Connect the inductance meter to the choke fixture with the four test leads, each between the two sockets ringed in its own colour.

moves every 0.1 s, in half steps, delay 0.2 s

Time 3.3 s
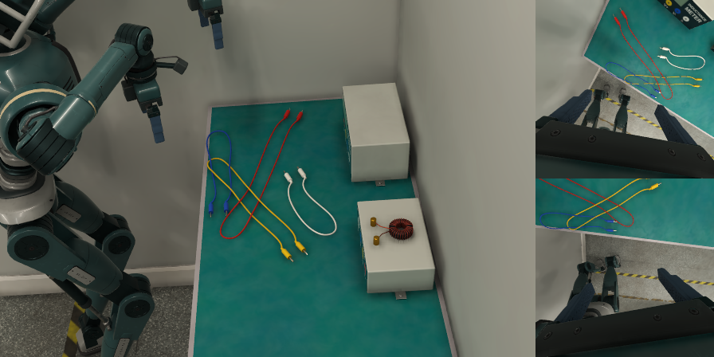C541 R418749584500600501536501407110e384708518 L448742662499600500536500407110e380700694

hold
B500499500
B501497498
B502493496
B503489495
B504486494
B506483492
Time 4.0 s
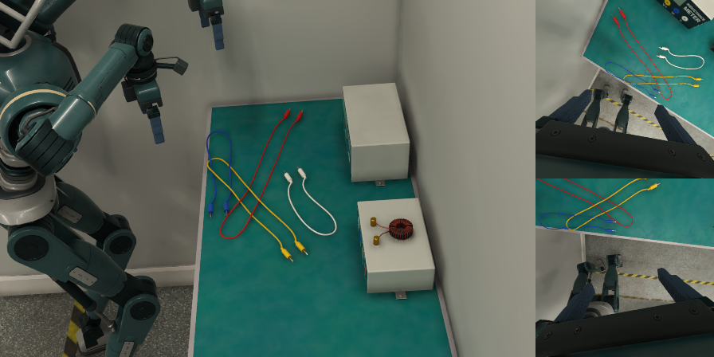C541 R419749582500600501535501406110e385708515 L449742660499600500535500406110e382700691

B507480490
B507477488
B507474487
B508471486
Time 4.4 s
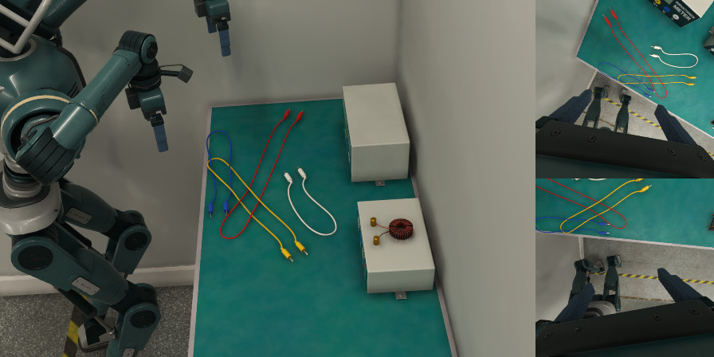C541 R423749574500600501532501405110e387708507 L455742651499600500533500406110e389700683

B509469485
B510467483
B511464482
B511463482
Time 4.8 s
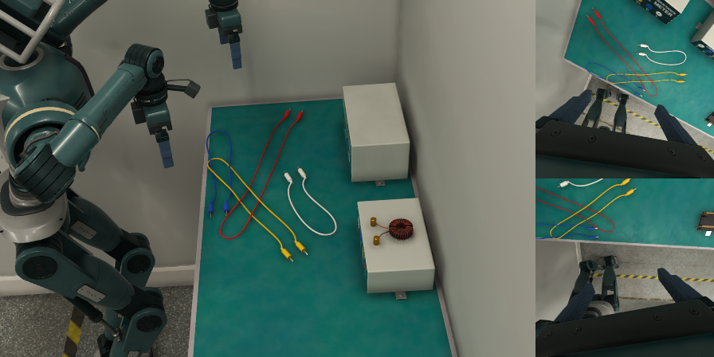C541 R427749561500600501529501404110e389708498 L462742637499600500529500404110e397700673

B511461481
B512461480
B512460480
B512459480
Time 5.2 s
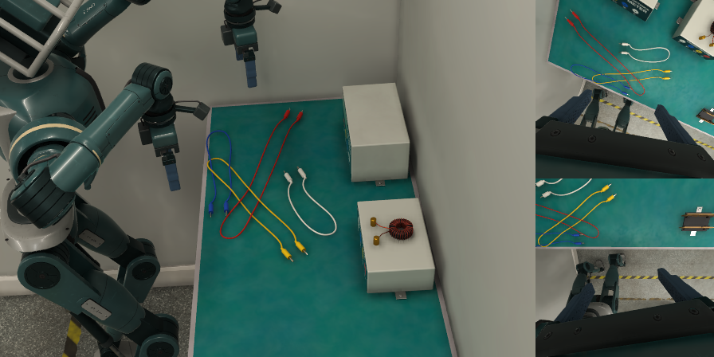C541 R433749543500600501524501403110e391708482 L472742617499600500524500403110e408700656

B512458480
B512459480
B512460480
B512460480
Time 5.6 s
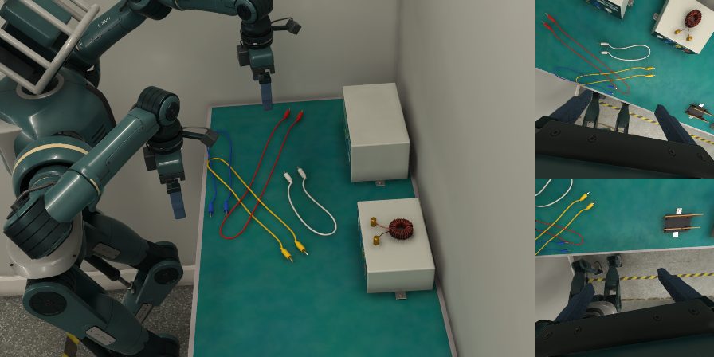C541 R438749522500600501518501402110e393708464 L481742594499600500518500402110e421700637

B511461481
B511463482
B510464482
B510466483
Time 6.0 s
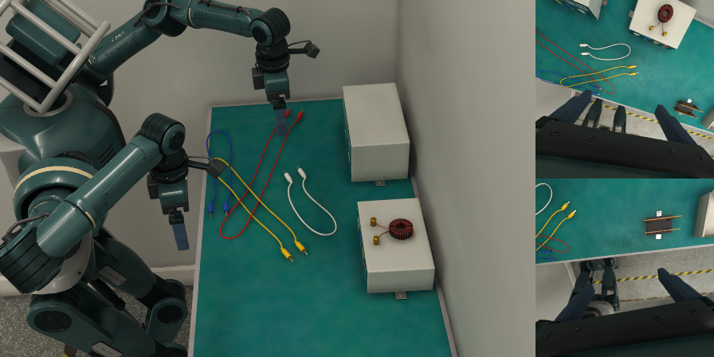C541 R442749500500600501512501401110e394708442 L490742569499600500512500401110e433700613

B509468484
B509471486
B508473487
B507476488
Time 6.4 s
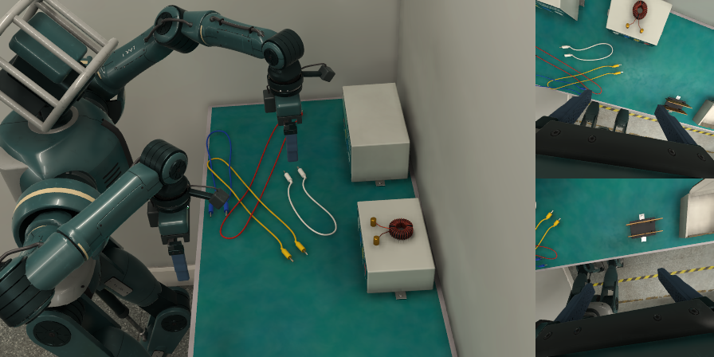C541 R445749482500600501507501400110e393708428 L496742549499600500507500400110e441700596

B506479489
B506483491
B505486493
B504489495
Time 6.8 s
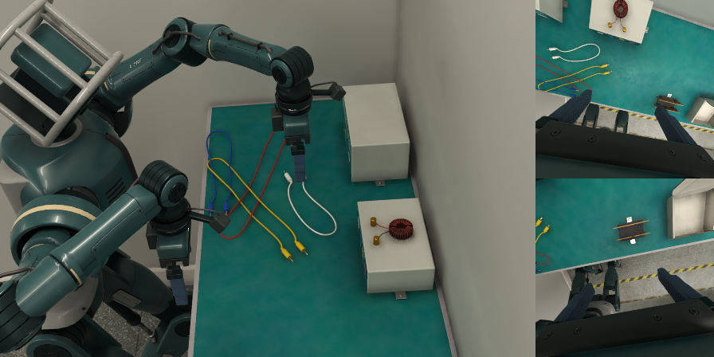C541 R446749471500600501504501400110e392708420 L499742536499600500504500400110e445700587

B502492496
B501495497
hold
hold
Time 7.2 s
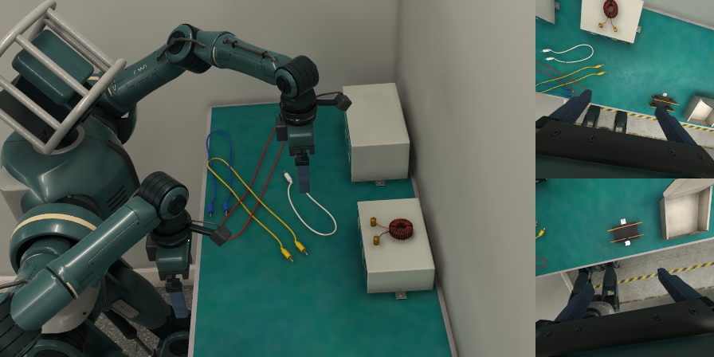C541 R446749465500600501502501400110e392708415 L500742530499600500503500400110e447700581

hold
E506499
E527497
E558493
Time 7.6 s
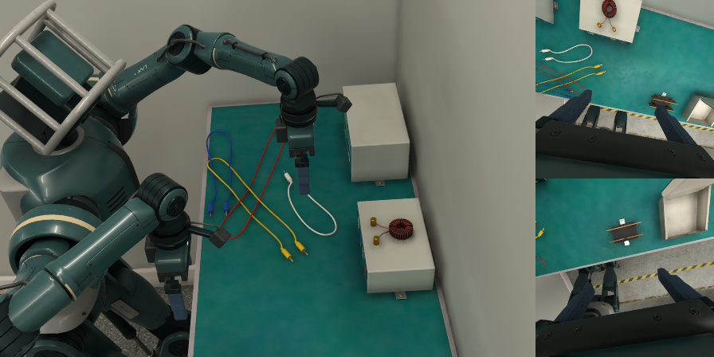C541 R446749465500600501502501400110e392708414 L500742529499600500502500400110e447700581

E593488
E621484
E637482
E639482
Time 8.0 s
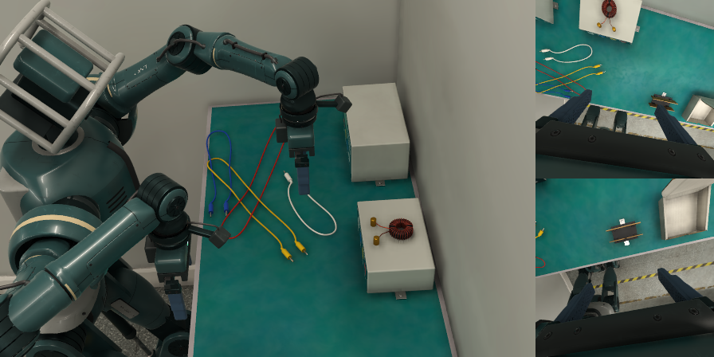C541 R446749465500600501502501400110e392708414 L500742529499600500502500400110e447700581

E626484
E599487
E562492
hold
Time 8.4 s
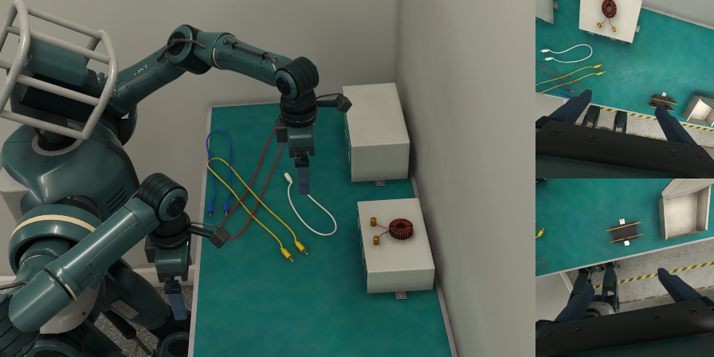C541 R446749465500600501502501400110e392708414 L500742529499600500502500400110e447700581

hold
hold
hold
hold
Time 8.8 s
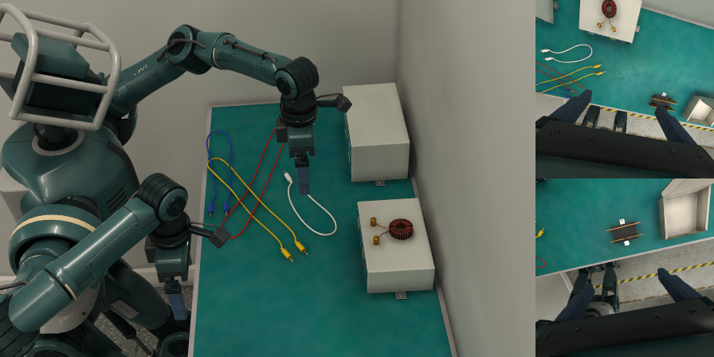C541 R446749465500600501502501400110e392708414 L500742529499600500502500400110e447700581

hold
L501518523501488498493
L501538547500474497479
L501556576499460494500
L501568593499452494475e503494604
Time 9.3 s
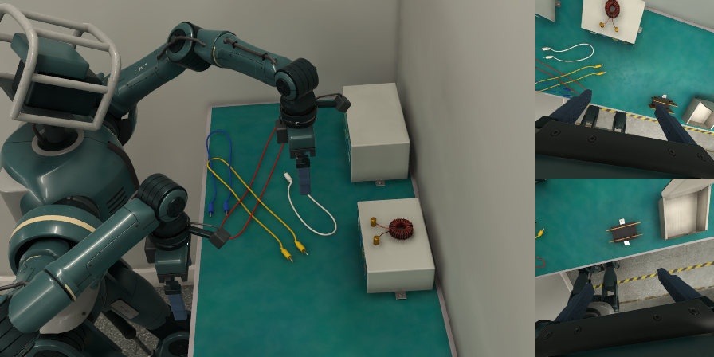C541 R446749465500600501502501400110e392708414 L500746533501600501511501401101e448699587

L501574600502448494500e497500598
L502578602503448495480e492500585
L502576602503446495500e494510581
L501578603503446495485e495520580
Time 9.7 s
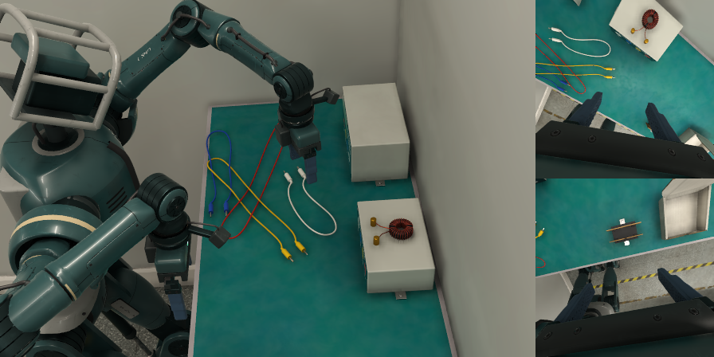C541 R446749465500600501502501400110e392708414 L501759551504600502541500409072e448698603

L501580603503446495500e497532578
L499578602506446495489e499544578
L499576602506446495500e502554577
L499576602507446497493e498558572
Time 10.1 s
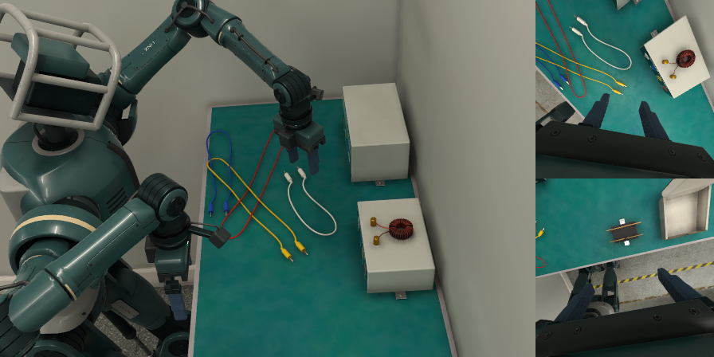C541 R446749465500600501502501400110e392708414 L501776572507600506573500431048e446702620

L499576602507446497500e496564568
L499576602507446497496e492560560
L499576602507448497500e490564556
L498578604506448499500e487560550
